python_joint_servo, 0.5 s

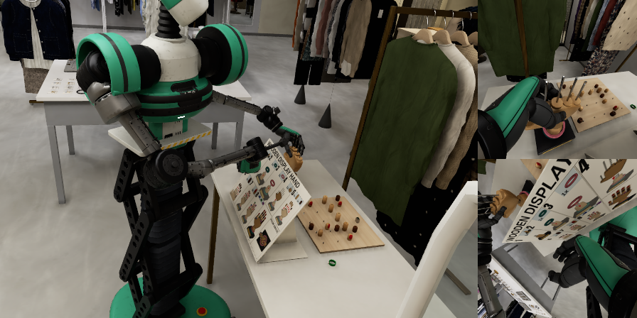R joints 40 -7 -87 80 82 -64 95, 99 292 260, -88 46 -12, 22 18 -96, 28, tips 15 25 124, 21 69 125, 4 68 125, -12 69 122, -28 71 109. L joints -51 11 55 93 109 -40 -22, 131 580 180, 61 -36 -70, -53 -85 -2, 23, tips 15 -27 124, 21 -65 125, 4 -64 125, -13 -63 122, -27 -62 109. Torso joints 454. Base. Camera 909 -697 937, -57 67 -48, 72 69 10
right.servo_j([0.706, -0.122, -1.515, 1.400, 1.427, -1.120, 1.660])
right.gripper.move(0.028)
right.move_thumb(0.015, 0.025, 0.124)
right.move_index(0.021, 0.069, 0.125)
right.move_middle(0.004, 0.068, 0.125)
right.move_ring(-0.012, 0.069, 0.122)
right.move_little(-0.028, 0.071, 0.109)
left.servo_j([-0.895, 0.191, 0.958, 1.616, 1.898, -0.697, -0.376])
left.gripper.move(0.023)
left.move_thumb(0.015, -0.027, 0.124)
left.move_index(0.021, -0.065, 0.125)
left.move_middle(0.004, -0.064, 0.125)
left.move_ring(-0.013, -0.063, 0.122)
left.move_little(-0.027, -0.062, 0.109)
torso.move(0.454)
base.move(0.000, 0.000, 0.000)

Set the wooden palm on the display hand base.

right.servo_j([0.706, -0.122, -1.515, 1.399, 1.428, -1.119, 1.660])
left.servo_j([-0.865, 0.195, 0.939, 1.566, 1.913, -0.694, -0.425])
left.gripper.move(0.008)
left.move_thumb(0.014, -0.048, 0.117)
left.move_index(0.021, -0.053, 0.121)
left.move_middle(0.004, -0.059, 0.123)
left.move_ring(-0.012, -0.057, 0.120)
left.move_little(-0.027, -0.060, 0.109)
